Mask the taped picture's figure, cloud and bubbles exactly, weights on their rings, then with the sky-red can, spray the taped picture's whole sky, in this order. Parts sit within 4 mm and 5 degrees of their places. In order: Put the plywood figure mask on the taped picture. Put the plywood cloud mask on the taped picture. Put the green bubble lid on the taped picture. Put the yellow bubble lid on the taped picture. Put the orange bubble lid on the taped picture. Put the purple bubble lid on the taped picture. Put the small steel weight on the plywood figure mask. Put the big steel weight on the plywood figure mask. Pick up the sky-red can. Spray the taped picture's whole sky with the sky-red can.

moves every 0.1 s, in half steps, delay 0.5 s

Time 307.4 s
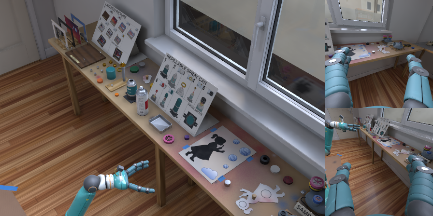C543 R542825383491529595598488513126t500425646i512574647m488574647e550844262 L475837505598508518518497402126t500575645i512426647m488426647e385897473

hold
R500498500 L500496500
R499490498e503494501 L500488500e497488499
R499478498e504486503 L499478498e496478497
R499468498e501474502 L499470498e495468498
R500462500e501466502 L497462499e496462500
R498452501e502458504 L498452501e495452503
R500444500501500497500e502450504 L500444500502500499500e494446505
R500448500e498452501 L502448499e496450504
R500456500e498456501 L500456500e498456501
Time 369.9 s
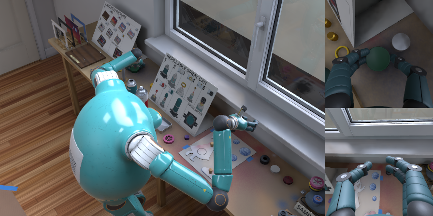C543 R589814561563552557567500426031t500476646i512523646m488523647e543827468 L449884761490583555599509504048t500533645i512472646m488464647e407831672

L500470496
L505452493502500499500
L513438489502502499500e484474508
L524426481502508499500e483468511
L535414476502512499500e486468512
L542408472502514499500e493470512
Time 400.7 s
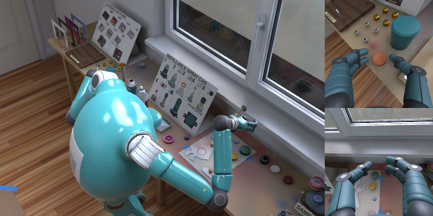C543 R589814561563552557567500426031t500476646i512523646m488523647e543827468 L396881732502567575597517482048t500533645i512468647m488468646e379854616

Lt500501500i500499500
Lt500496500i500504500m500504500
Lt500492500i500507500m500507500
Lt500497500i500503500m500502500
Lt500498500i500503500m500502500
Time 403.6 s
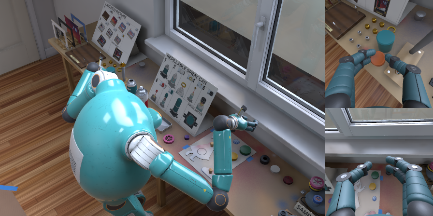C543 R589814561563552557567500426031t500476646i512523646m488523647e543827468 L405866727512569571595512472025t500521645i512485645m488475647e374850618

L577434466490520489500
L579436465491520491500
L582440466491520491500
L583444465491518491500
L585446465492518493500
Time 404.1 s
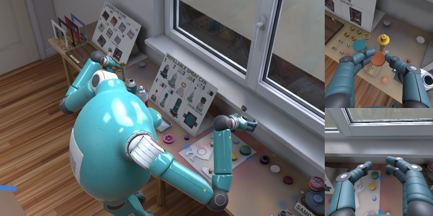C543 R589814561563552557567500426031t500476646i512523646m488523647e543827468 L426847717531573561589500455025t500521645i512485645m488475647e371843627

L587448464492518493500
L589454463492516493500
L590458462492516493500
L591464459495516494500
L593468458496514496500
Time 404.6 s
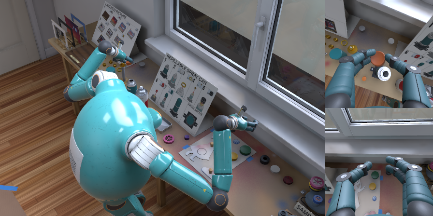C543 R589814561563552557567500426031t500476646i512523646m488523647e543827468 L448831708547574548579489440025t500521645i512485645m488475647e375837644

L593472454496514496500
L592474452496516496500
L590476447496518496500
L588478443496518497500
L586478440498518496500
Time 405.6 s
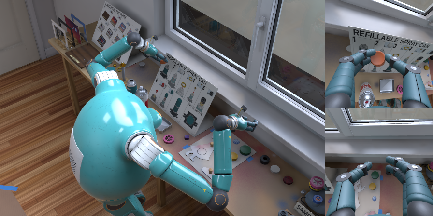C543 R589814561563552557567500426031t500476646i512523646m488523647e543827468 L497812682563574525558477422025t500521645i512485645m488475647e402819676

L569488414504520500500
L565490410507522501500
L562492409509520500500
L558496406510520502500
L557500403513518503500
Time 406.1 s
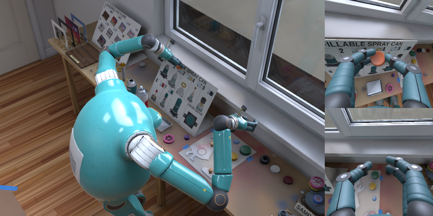C543 R589814561563552557567500426031t500476646i512523646m488523647e543827468 L518807663567573514543477412025t500521645i512485645m488475647e420805685

L555504404515516504500
L551510405517514503500
L550516404520514504500
L551524405521514503500
L551532410521514501500t500494499m500512496
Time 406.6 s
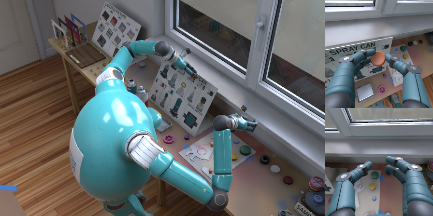C543 R589814561563552557567500426031t500476646i512523646m488523647e543827468 L535806638568573508527485405025t500521645i512485645m488475647e449798685

L552544416520514499500
L552556425520514499500
L553568436517514498500e541520448
L555576448514516497500e524526463
L554586464509516496500e508536476
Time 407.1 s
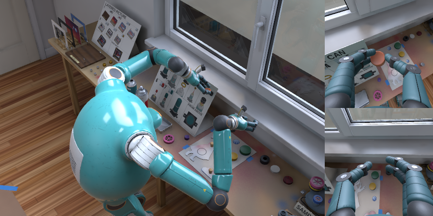C543 R589814561563552557567500426031t500476646i512523646m488523647e543827468 L549810613566574512514504401025t500521645i512485645m488475647e482798670

L552594479506516495500e496544488
L549596496502516495500e485548501
L547598506498516496500e475550508
L546598513494514496500e471546510
L546598517494514496500e474544506
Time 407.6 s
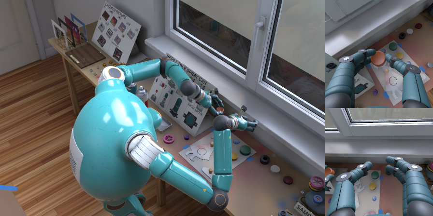C543 R589814561563552557567500426031t500476646i512523646m488523647e543827468 L564828595569571516501520402025t500523646i512485645m488476646e496802655

L542598522494512496500m500510498e477542503
L539590521495508498500
L531570518495506498500
L522554514496506500500
L514532511497504499500
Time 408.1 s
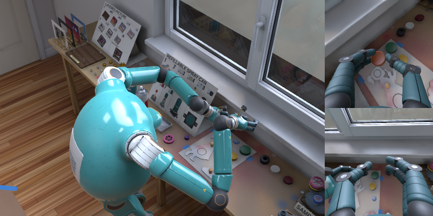C543 R589814561563552557567500426031t500476646i512523646m488523647e543827468 L577853595573568506489521403025t500523646i512485645m488476646e493814653

L508518507
hold
hold
L500500500
hold
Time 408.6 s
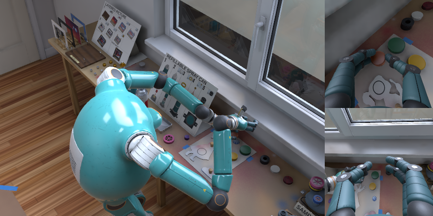C543 R589814561563552557567500426031t500476646i512523646m488523647e543827468 L585873599574567499482518403025t500522646i512485645m488476647e489823652

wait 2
L505510502
L510522502
L513528500e504506489
L513528500e505504488
L510522502
L503520501
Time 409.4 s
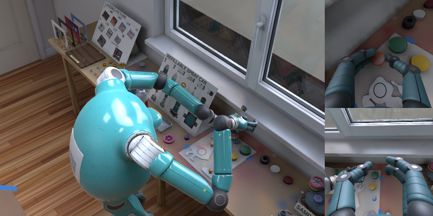C543 R589814561563552557567500426031t500476646i512523646m488523647e543827468 L586874600574567498482517403025t500522646i512485645m488476647e489824651

L500516500
L500512500
L500506500
Lt500495498m500508498
Lt500498499m500503499
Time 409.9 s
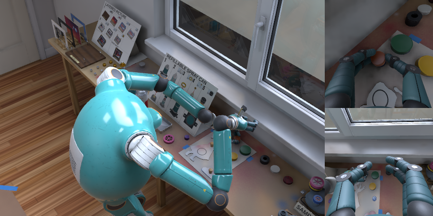C543 R589814561563552557567500426031t500476646i512523646m488523647e543827468 L589881600574567498482517403025t500522646i512485645m488476647e490826648

Lt500501500i500499500m500499500
Lt500502500i500498500m500498500
Lt500503500i500496500m500497500
Lt500504500i500495500m500496500
Lt500508500i500488501m500494500
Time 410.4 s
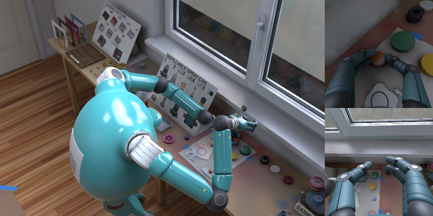C543 R589814561563552557567500426031t500476646i512523646m488523647e543827468 L589883600575567498482518403025t500522646i512485645m488475647e489828647

Lt500506500i500489502m500497500
Li500491502
Li500495501
hold
hold
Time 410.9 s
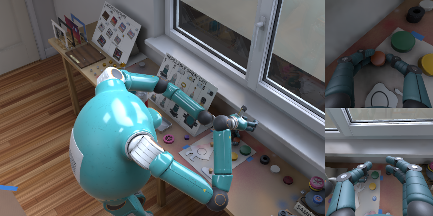C543 R589814561563552557567500426031t500476646i512523646m488523647e543827468 L589883600574567498482518403032t500526646i512482645m488472647e489828648

L500486500
L496470500
L489450496498500501500
L479436495497496504500t500504500i500496500m500496500e506468521
L467420487497490508500e512460519
L455412477497484513500i500496500e516460510
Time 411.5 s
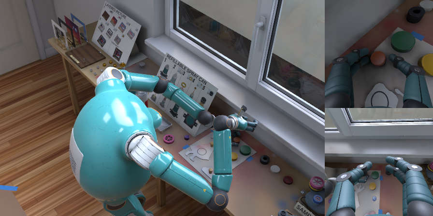C543 R589814561563552557567500426031t500476646i512523646m488523647e543827468 L589883600574567498482518403046t500532646i512470647m488469647e489828648

R500500500 L448406477497482513500e519460502
R498502501t500496500i500504500m500504499 L446406480497482513500t500501500e521460501
R492510506499498503500 L443406488492482515500e517458503
R485520514 L438410497488480517500e511460508
R474532524497496508500m500502500 L435410512486480516500e500462518
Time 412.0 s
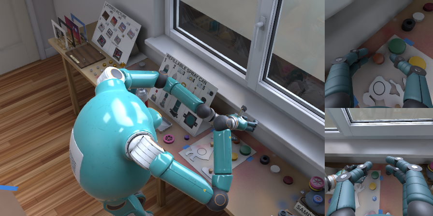C543 R589814561563552557567500426031t500476646i512523646m488523647e543827468 L585869599573569500485516402051t500535646i512467647m488466647e490821652

R464548531495494513500 L432418525483482515500e488468530
R454560538495492513500e495522521 L430424544478484513500e469474546
R446568545495492513500e490528525 L430436557472484512500e449482559
R442572549494490514500e489532532 L429448569470486508500
R442572549493490512500e486532536 L429456578470486506500
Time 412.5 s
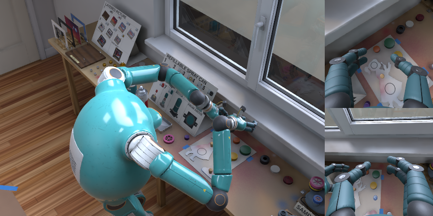C543 R587816563562553558568501426037t500472646i512527646m488526646e542828469 L569844595563577506500508400054t500536646i512465647m488465647e494811654

R444572550494490514500e485532537 L433468585470486503500
R445572552494490514500e483530538 L434476588472486503500
R445572552493490512500e484530539 L435484590476486501500
R443568551492492511500e483530542 L434486593477486498500
R434562546490496507500e482528549 L433492591479484497500
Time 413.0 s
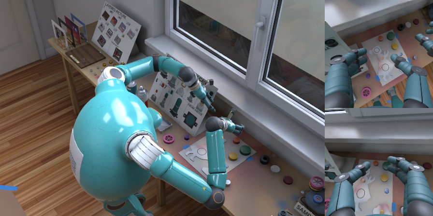C543 R574832573551562559572506431038t500472646i512527646m488527646e540834475 L551825606554584497514488402054t500536646i512465647m488465647e484805667

R424552540485500501500 L434494588483480497500e360490520
R415550535480502496500 L433496587486478498500e367492506
R410546535478504495500 L433498589488476499500e378500493
R410542534477504494500 L433498589491474500500
R409542532479504493500 L432504587494472501500
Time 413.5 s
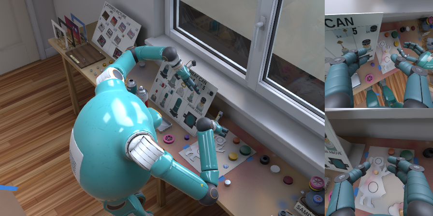C543 R558851587538571559577511437038t500472646i512527646m488527646e536843486 L533819629555582483527464411054t500536646i512465647m488465647e450804684

R414536529483504493500e463512574 L432504587496472502500
R421534526484504495500e463508565 L432506587497472504500
R438528519489504496500e467506550 L434508588501470506500
R453520514492502497500 L435510590503468510500
R470514508 L436512587504470512500
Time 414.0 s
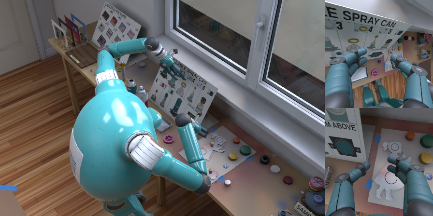C543 R535865597540580545576498435038t500472646i512527646m488527646e530849505 L515817653560578485543452423054t500536646i512465647m488465647e416804685

R485506505496500500500 L436512587504470512500
R495504503 L439516588506470513500
L440518590507472514500
L444522590508472516500
L449526590509472518500
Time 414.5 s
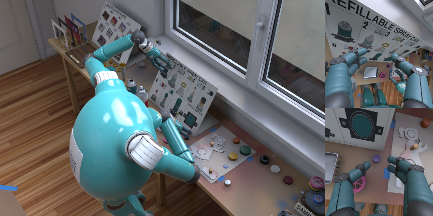C543 R517872602546582533574486434039t500472646i512527646m488527646e521851520 L497819677560580500563453438054t500536646i512465647m488465647e398812678

L451530591512474519500
L455536589513476518500
L459546589515476517500
L467552588517476516500
L474556582519480515500
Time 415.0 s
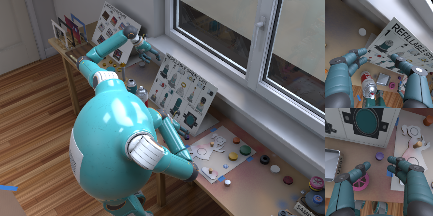C543 R515873603546583532574484434039t500472646i512527646m488527646e519852522 L480824701547586518582464456054t500536646i512465647m488465647e390812674

L480558577521484514500
L486564572524484517500e512498507
L492568569527484518500e521502510
L494576570530486516500e527514509
L498582568529490513500
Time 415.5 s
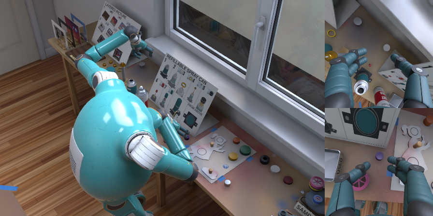C543 R515873603546583532574484434039t500472646i512527646m488527646e519852522 L467835726527589537595483473054t500536646i512465647m488465647e389809674

L501582564526494512500
L503578561523494511500
L504562549519496506500e540550496
L504546536513498505500e533550490
L503530521508498503500e524536490
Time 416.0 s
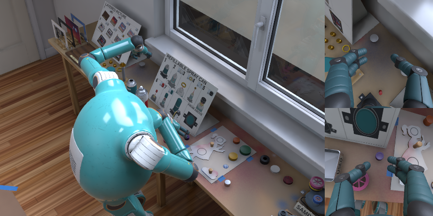C543 R515873603546583532574484434039t500472646i512527646m488527646e519852522 L463852747506581558599503486054t500536646i512465647m488465647e394810676

L503520510505498502500
L503506505
hold
hold
hold
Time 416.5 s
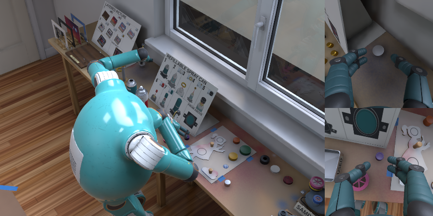C543 R515873603546583532574484434039t500472646i512527646m488527646e519852522 L462870762496569572599514492054t500536646i512465647m488465647e404822676

R506506504
R513512509
R523522515
R529526519
R526528516
R517526512502502499500e505500497
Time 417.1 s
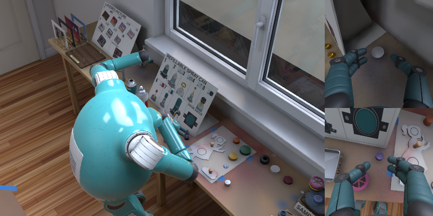C543 R515873603546583532574484434039t500472646i512527646m488527646e519851522 L462872763495567574599515493054t500536646i512465647m488465647e406825675

R510524506
R506522504t500501500
R505518502t500505499i500497500m500497500
R503512501t500502500i500498500m500498500
R500506500t500506498i500495499m500496499
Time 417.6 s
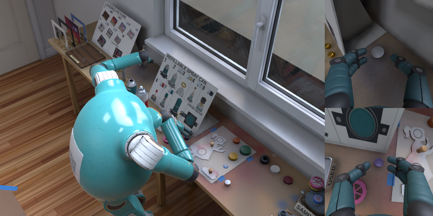C543 R520879607546583531574484434039t500472646i512527646m488527646e520851521 L462872763495567574599515493054t500536646i512465647m488465647e406825675

Rt500499500i500500501m500500501
Ri500501501m500500501
Rt500497501
Rt500503501i500495500m500496500
Rt500510501i500494500m500494500
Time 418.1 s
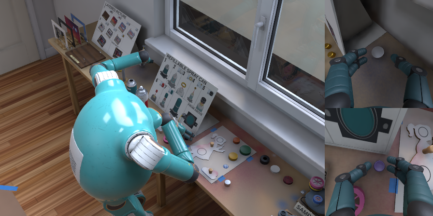C543 R522884608547583532573484433034t500475645i512526646m488526646e520852521 L462872763495567574599515493054t500536646i512465647m488465647e406825675

Rt500505500i500494500m500494500
Rt500506500i500494500m500494500
Rt500503499i500498499m500498499
Rt500506498i500497499m500497499
Rt500509497i500496498m500494498
Rt500509497i500495498m500492497
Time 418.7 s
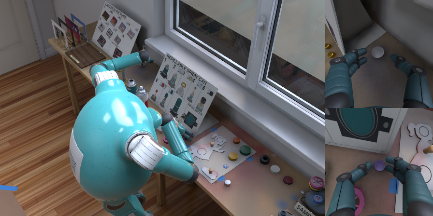C543 R522885608547583532573484433027t500478646i512522647m488522647e520852520 L462872763495567574599515493054t500536646i512465647m488465647e406825675

Rm500490497
Ri500497499
Rm500489497
hold
hold
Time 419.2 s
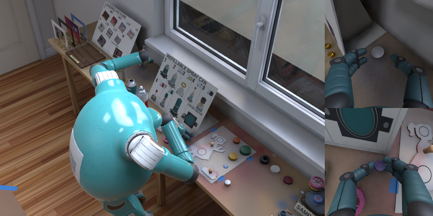C543 R522884608546583532573484433019t500483645i512516646m488521647e520852520 L462872763495567574599515493054t500536646i512465647m488465647e406825675

R499486498
R498472496
R505462488499498503500
R520460477499496503500e526488485
R541468457499494503500e539488456
R557482440500492504500e541490430
R568490426499492507500e540490409
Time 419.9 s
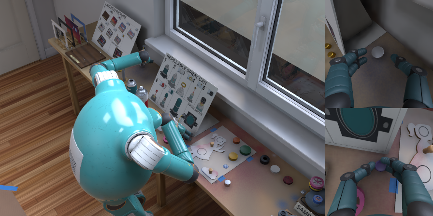C543 R522884608547583532573484433016t500484645i512512644m488521647e520852521 L462872763495567574599515493054t500536646i512465647m488465647e406825675

R575490421499492507500e539484403
R576490420500494504500e533480399
R576494420502496504500e522478400
R572498420503502501500e512480403
R569504419501508497500e503482407
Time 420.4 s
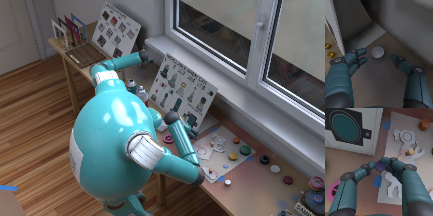C543 R530875599543584533576486437016t500484645i512512644m488521647e527850512 L462873763495568574599515493054t500536646i512465647m488465647e406825675

R562504418499510494500e496482415
R558502422498510492500e492480421
R547504437499508494500e492482439
R535504454497504495500
R522502471498502496500
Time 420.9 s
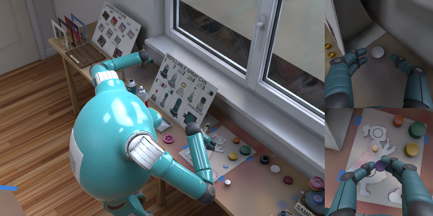C543 R549874578538585536579490440016t500484645i512512644m488521647e534845485 L462872763495567574599515493054t500536646i512465647m488465647e406825675

R513500485499502498500
R505502493
hold
hold
hold
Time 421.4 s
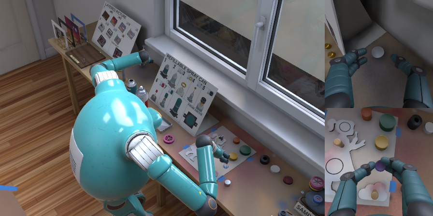C543 R563875559545583532574485434016t500484645i512512644m488521647e533840467 L462872763495567574599515493054t500536646i512465647m488465647e406825675

hold
R504510503
R507522505
R510530506
R510530506
R507526505
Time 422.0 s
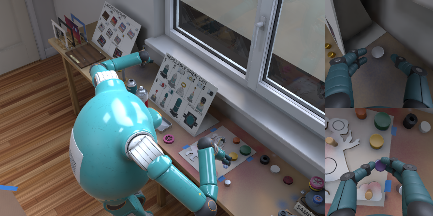C543 R565875557546583532573485434016t500484645i512512644m488521647e532839465 L462872763495567574599515493054t500536646i512465647m488465647e406825675

R504520503
R500514500
R500512500
Rt500506498m500488496
Rt500505498m500491497
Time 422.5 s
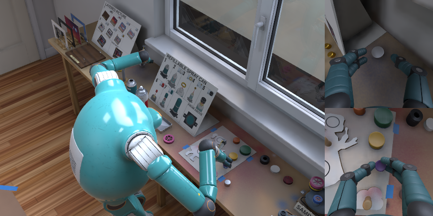C543 R567881559546583531573485434016t500484645i512512644m488521647e531841467 L462872763495567574599515493054t500536646i512465647m488465647e406825675

Rt500502499m500497499
Rt500499500i500501500m500501500
Rt500498500i500503500m500502500
Rt500497500i500504500m500503500
Rt500496500i500505500m500504500
